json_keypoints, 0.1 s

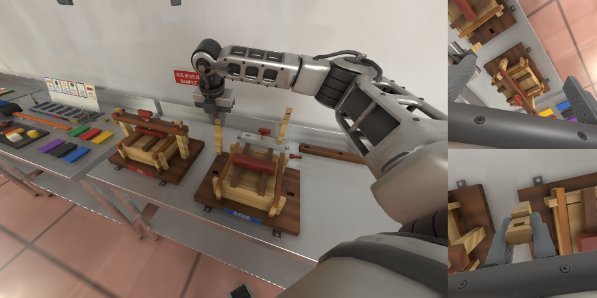R 534 -210 205, 19 -18 -96, -70 -71 0, 22. L 403 -38 504, 0 0 -100, 0 100 0, 110. Base. Head -25 42. Camera 116 -35 488, 67 -32 -67, -42 -91 0
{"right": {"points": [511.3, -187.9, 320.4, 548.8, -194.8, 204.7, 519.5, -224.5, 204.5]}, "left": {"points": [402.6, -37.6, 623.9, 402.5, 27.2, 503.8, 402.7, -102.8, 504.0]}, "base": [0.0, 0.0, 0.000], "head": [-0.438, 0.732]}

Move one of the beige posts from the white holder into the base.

{"right": {"points": [472.1, -157.8, 320.6, 501.5, -172.0, 204.7, 487.4, -186.3, 204.7]}, "left": {"points": [402.3, -37.8, 623.7, 402.1, 27.1, 503.7, 402.3, -102.9, 503.8]}}
